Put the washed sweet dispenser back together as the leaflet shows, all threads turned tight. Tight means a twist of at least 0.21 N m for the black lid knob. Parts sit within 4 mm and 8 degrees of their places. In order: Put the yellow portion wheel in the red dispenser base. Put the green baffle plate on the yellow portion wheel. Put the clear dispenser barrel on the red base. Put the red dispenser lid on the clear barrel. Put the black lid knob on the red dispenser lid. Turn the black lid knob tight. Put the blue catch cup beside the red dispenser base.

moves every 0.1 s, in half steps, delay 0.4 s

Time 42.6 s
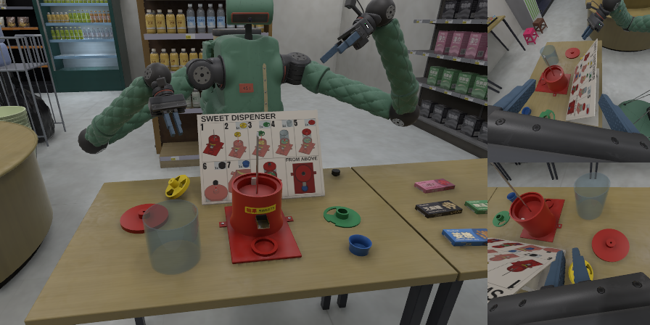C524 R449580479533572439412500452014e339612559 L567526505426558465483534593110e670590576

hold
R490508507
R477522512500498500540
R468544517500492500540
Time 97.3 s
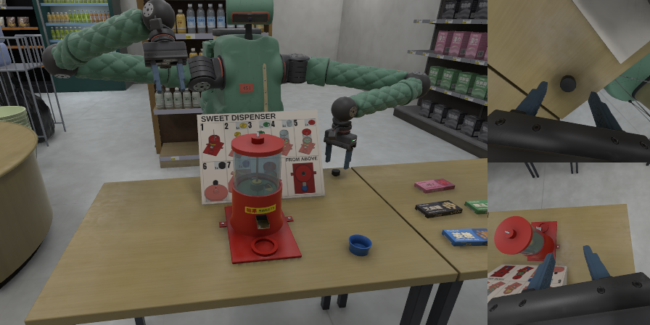C524 R453543456519582446406500466050e335532543 L589628522500600500435500576072e688565600

Le493446488
Le490448485
Le486448483
Le483448482
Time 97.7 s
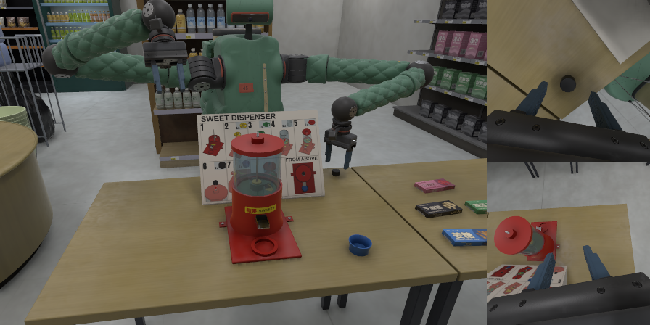C524 R453543456519582446406500466050e335532543 L589628522500600500435500576072e688553598

Le485446485
Le482450483
Le482450483
Le479446482
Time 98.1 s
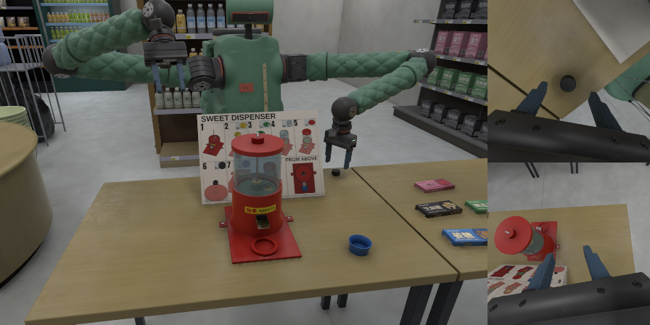C524 R453543456519582446406500466050e335532543 L589628522500600500435500576072e686541597

Le476446481
Le472444479
Le471444479
Le474456482
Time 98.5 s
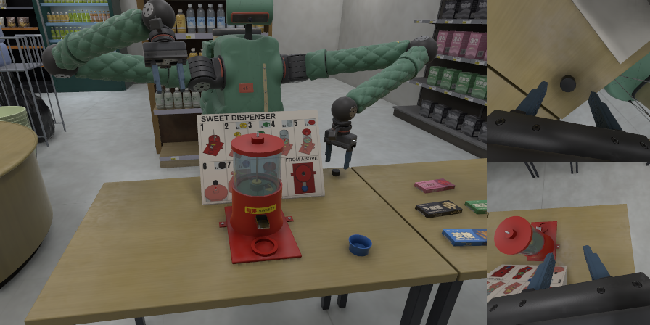C524 R453543456519582446406500466050e335532543 L589628522500600500435500576072e682525594

hold
hold
R502496504
hold
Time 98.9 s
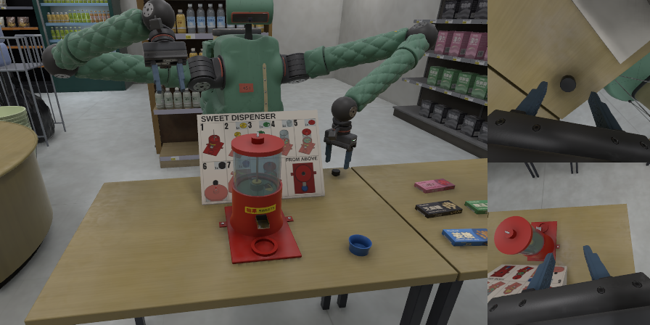C524 R453543456519582446406500466050e335533543 L589628522500600500435500576072e677513591

hold
L500512500e505530488
L500526500500500500476e514560488
L502536499e517572489
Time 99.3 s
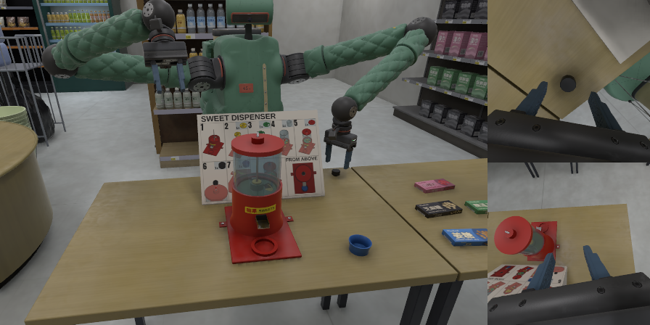C524 R453543456519582446406500466050e335532543 L589628522500600500435500576072e677513591

L503536501e512566489
L501528502e505544488
L499520503
hold
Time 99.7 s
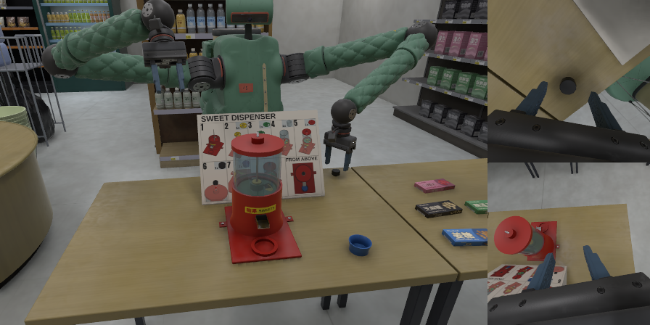C524 R453543456519582446406500466050e335532543 L589632522500600501435500576056e679522591

hold
L501498502500500500474
hold
hold
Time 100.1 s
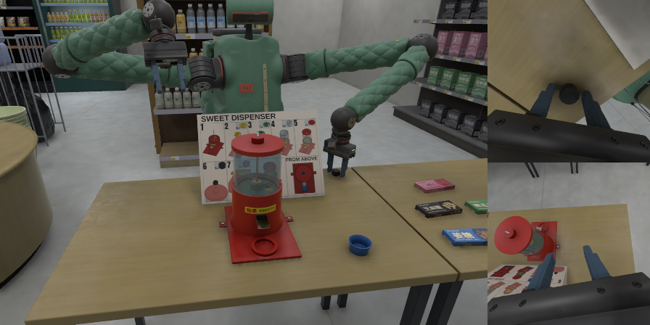C524 R453543456519582446406500466050e335533543 L589638522500600500435500576048e680528590

hold
hold
hold
hold
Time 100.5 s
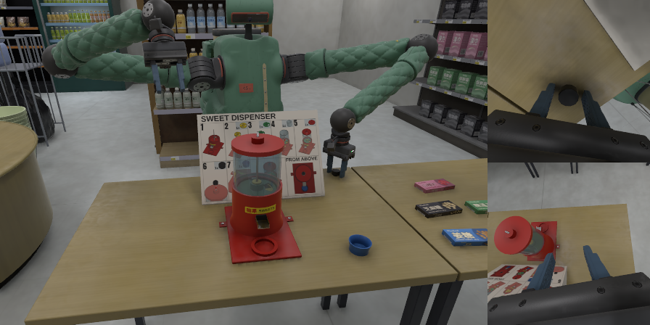C524 R453543456519582446406500466050e335532543 L589638522500600501435500576038e680528589

hold
L501478502
L501456497
L499442478498496501500
L497442456498492501500
L496442434500488500500e471472463
L496440418500482500500e464470454
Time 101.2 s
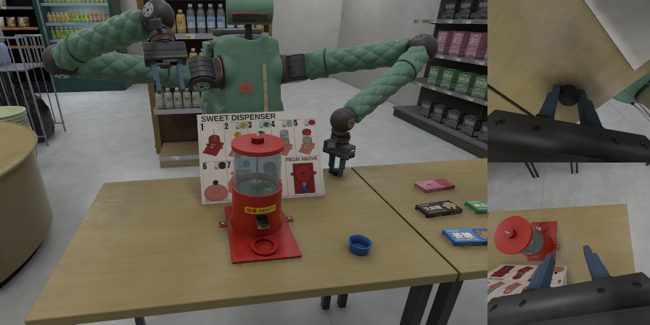C524 R453543456519582446406500466050e335532543 L589635521500600501435500576031e681526591

L495440407499474498500e461476448
L494446410499472498500e460484447
L493450408500470500500e457484446
L495450407498470501500e453486443
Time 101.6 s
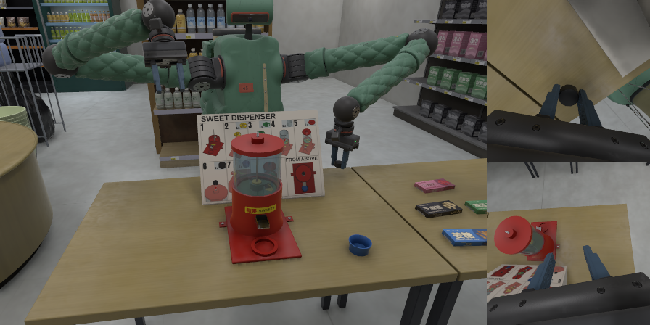C524 R453543456519582446406500466050e335532543 L588623510500600500430500571031e676519586

L492448405497470499500e450488441
L486448407497470499500e446490438
L480448413500470500500e442490438
L471444413500470500500e436488437
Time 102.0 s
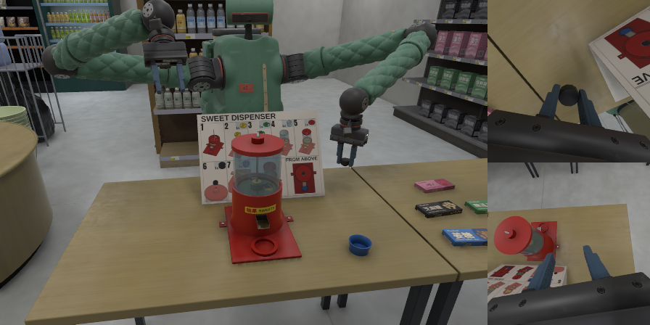C524 R453543456519582446406500466050e335533543 L587612489500600501416500554031e667515576

L460446422497470499500e432486437
L450442429497470499500e426482440
L438440440498470501500
L430442451500472500500
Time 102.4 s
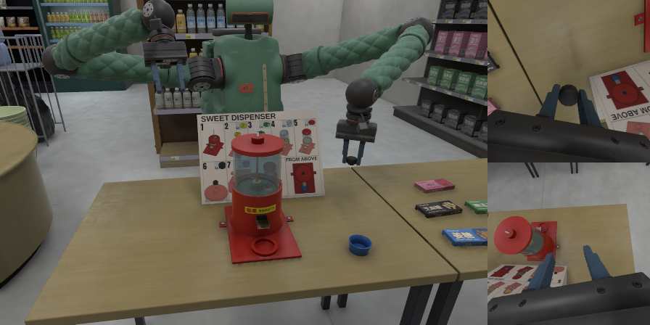C524 R453543456519582446406500466050e335533543 L584602470500600501407500536031e659512567

L422442460500472500500
L413442470498470501500
L410444481497470499500e416476459
L407448489500470500500e416476462
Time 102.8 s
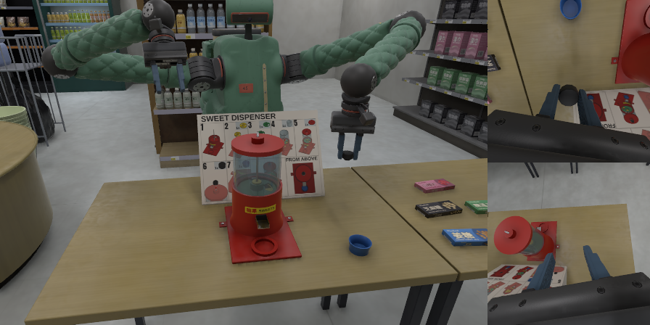C524 R453543456519582446406500466050e335532543 L573590454500600500401500513031e645506556

L404450495500470500500e417478465
L406452499498470501500e418482467
L402454500498470501500e415484469
L404456500500474500500e413488470
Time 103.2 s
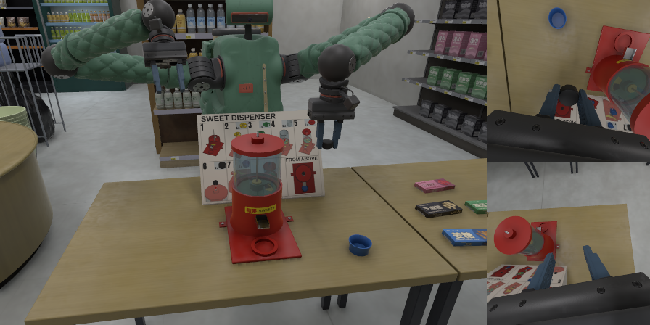C524 R453543456519582446406500466050e335532543 L552577446500600500401501488031e625498546

L409462499500480500500e416494471
L420470500498486501500e424502473
L435482501498492501500e435506476
L448492501
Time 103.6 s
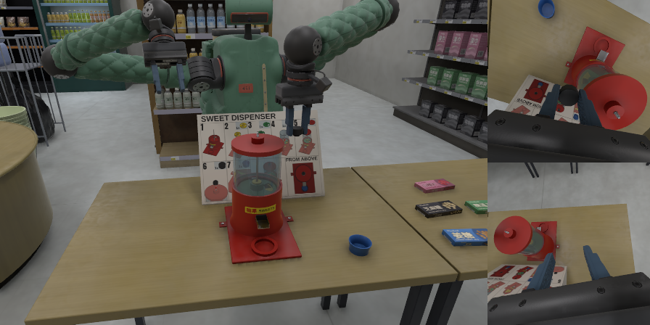C524 R453543456519582446406500466050e335532543 L533568445500600500405500468031e613493543

L469506501500498500500
L486514503
L497510504
hold
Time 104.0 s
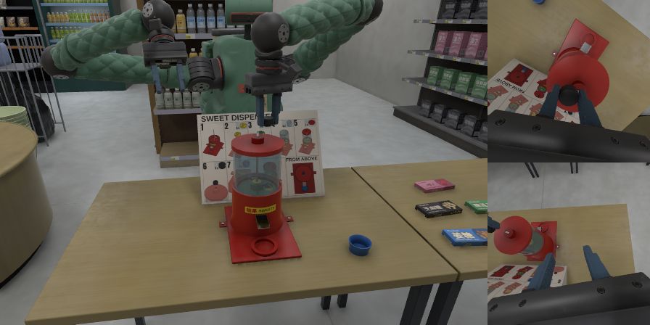C524 R453543456519582446406500466050e336532543 L515562444500600500410500457031e598489540

hold
hold
hold
L501498502
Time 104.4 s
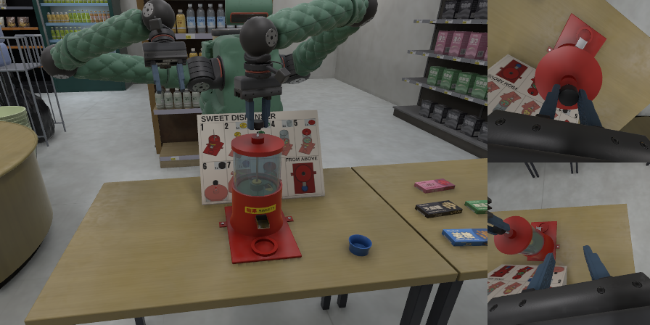C524 R453543456519582446406500466050e336532543 L510564444501600500410501456031e595490538

L501502502
L500504504501500502500
L500506504
L502506504
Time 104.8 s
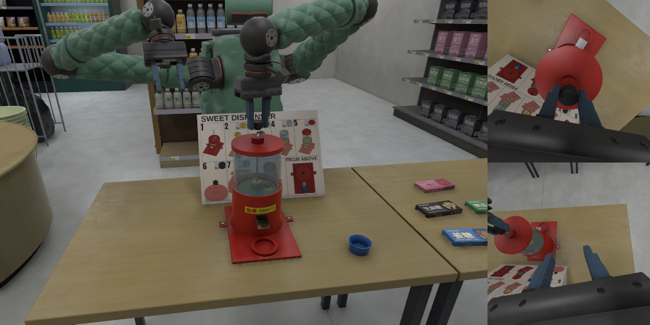C524 R453543456519582446406500466050e336532543 L510564444501600500410501457031e595490538

L502506504
L502506504
L502508504
L502506504
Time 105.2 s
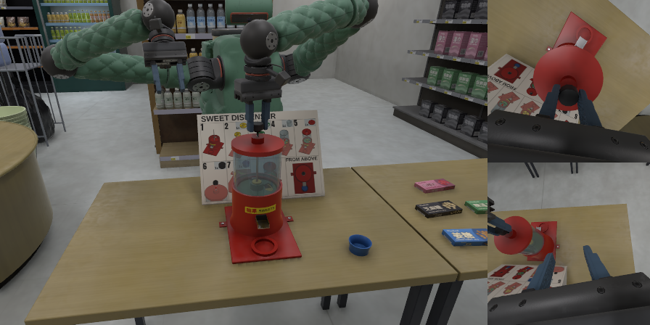C524 R453543456519582446406500466050e336532543 L510566444500600501410500457031e595491537

L501504502
L501502502
hold
hold
